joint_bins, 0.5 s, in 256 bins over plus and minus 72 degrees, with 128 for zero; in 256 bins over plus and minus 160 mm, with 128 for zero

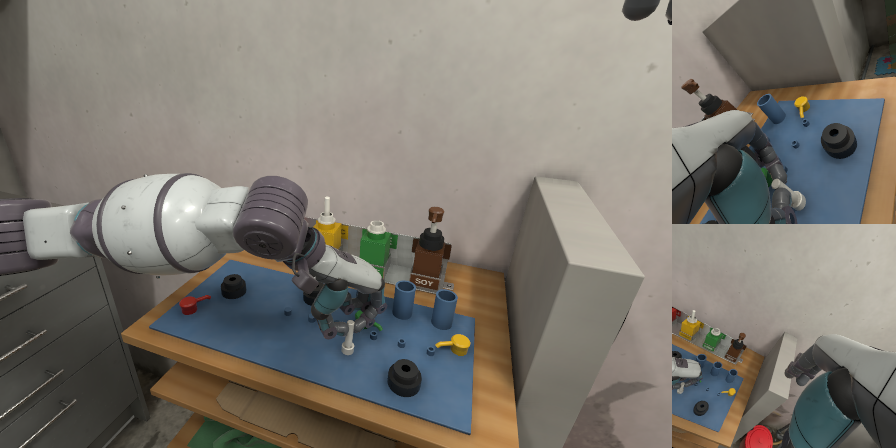R joints 131 70 -52 122 -88 108 -130, 521 -330 509, 0 0 -100, 100 0 0, 119, tips 21 -14 152, 30 130 154, 6 130 155. L joints 90 28 -73 111 45 -75 44, 678 -91 49, 0 1 -100, -83 56 0, 0, tips 24 -42 133, 27 -69 136, 9 -54 84. Torso joints 451. Camera 255 -270 472, 80 40 -44, 46 -89 2

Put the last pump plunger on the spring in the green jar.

128 128 128 128 128 128 128 255 128 128 128 128 128 128 128 128 128 138 127 134 116 141 128 118 0 128 131 129 128 125 129 128 127 127 128
